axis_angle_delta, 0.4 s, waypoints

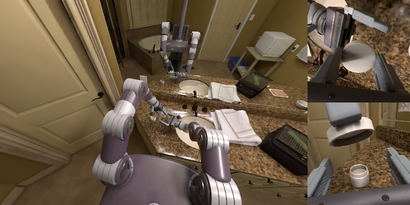R 529 41 991, 32 95 2, 94 -32 9, 94. L 520 42 1052, 6 -52 -85, 22 84 -50, 57. Camera 22 14 1762, 64 14 -76, 21 -98 0

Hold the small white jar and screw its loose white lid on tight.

right position: 0.8 7.2 -5.1; rotation: -0.53 0.48 -0.70 30.3
left position: 0.8 5.0 -1.3; rotation: 0.21 0.37 0.90 40.6; gripper: 4.7
